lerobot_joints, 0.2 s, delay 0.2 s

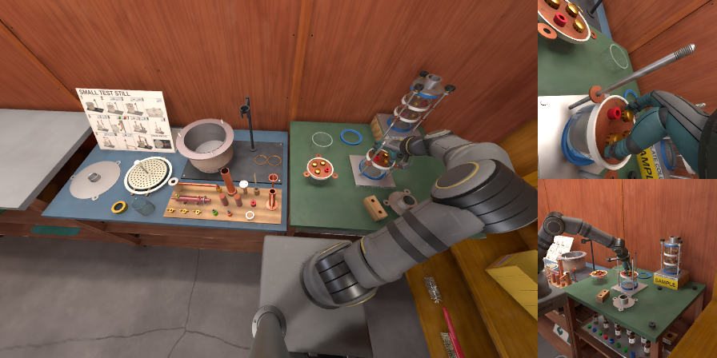R joints 63 34 28 91 28 38 -96, 501 -263 111, 12 -18 -98, 86 51 1, 68, tips 12 0 105, 18 80 107, 3 81 106. Torso joints 508. Base. Camera 10 162 667, 54 3 -84, 6 -100 0
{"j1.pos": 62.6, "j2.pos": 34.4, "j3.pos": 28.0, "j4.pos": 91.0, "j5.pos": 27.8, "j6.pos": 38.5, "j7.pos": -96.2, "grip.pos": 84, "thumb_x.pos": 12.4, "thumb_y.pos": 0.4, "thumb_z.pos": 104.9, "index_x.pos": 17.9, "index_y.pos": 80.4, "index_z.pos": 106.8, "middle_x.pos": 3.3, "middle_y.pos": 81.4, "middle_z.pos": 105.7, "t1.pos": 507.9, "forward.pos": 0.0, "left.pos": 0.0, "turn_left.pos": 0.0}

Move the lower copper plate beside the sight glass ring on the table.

{"j1.pos": 62.6, "j2.pos": 29.8, "j3.pos": 28.2, "j4.pos": 92.3, "j5.pos": 27.5, "j6.pos": 38.7, "j7.pos": -95.1, "grip.pos": 66, "thumb_x.pos": 11.3, "thumb_y.pos": 16.2, "thumb_z.pos": 105.0, "index_x.pos": 16.9, "index_y.pos": 75.5, "index_z.pos": 107.8, "middle_x.pos": 4.0, "middle_y.pos": 73.5, "middle_z.pos": 105.4, "t1.pos": 508.1, "forward.pos": 0.0, "left.pos": 0.0, "turn_left.pos": 0.0}
